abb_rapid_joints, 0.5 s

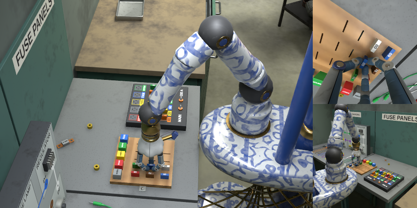R joints -42 30 -10 123 12 29 -74, 376 211 35, -1 1 -100, -12 99 1, 12, tips 0 -15 147, 11 7 147, -11 7 147. Torso joints 518. Base. Camera 181 1155 1212, 14 -72 -68, -98 -20 1
MoveAbsJ [-41.6,29.5,-9.8,122.7,11.7,28.9,-74.3], vmax, fine, tool0;
g_MoveTo 12.1;
Set_thumb [0.0,-15.3,147.2];
Set_index [11.1,7.1,147.3];
Set_middle [-11.5,7.4,147.3];
Set_torso [518.1];
Set_base [0.0,0.0,0.0];

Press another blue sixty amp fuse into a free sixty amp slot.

MoveAbsJ [-42.3,24.7,-11.0,122.5,9.7,33.7,-72.9], vmax, fine, tool0;
g_MoveTo 37.8;
Set_thumb [0.0,21.1,120.0];
Set_index [-28.5,-16.9,106.1];
Set_middle [28.2,-16.5,106.3];
Set_base [0.0,-0.1,0.0];
